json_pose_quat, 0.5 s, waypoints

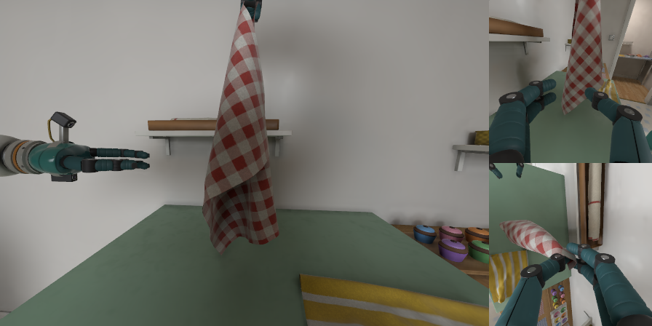R 539 32 1338, 57 14 -81, 82 -1 57, 0, tips 0 -5 145, 12 2 148, -12 1 146. L 499 259 1056, 31 -95 -9, -95 -31 0, 43, tips 0 31 145, 12 -30 146, -12 -30 147. Base. Head 6 9. Camera 200 9 1104, 98 10 -15, 10 -100 0
{"right": {"position": [0.539, 0.032, 1.338], "rotation": [0.165, 0.660, 0.685, 0.261], "gripper": 0.000, "thumb": [0.000, -0.005, 0.145], "index": [0.012, 0.002, 0.148], "middle": [-0.012, 0.001, 0.146]}, "left": {"position": [0.499, 0.259, 1.056], "rotation": [0.397, 0.597, -0.433, 0.546], "gripper": 0.043, "thumb": [0.000, 0.031, 0.145], "index": [0.012, -0.030, 0.146], "middle": [-0.012, -0.030, 0.147]}, "base": [0.000, 0.000, 0.000], "head": [0.099, 0.150]}

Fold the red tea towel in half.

{"right": {"thumb": [0.000, 0.018, 0.132], "index": [0.012, -0.017, 0.137], "middle": [-0.012, -0.016, 0.137]}}
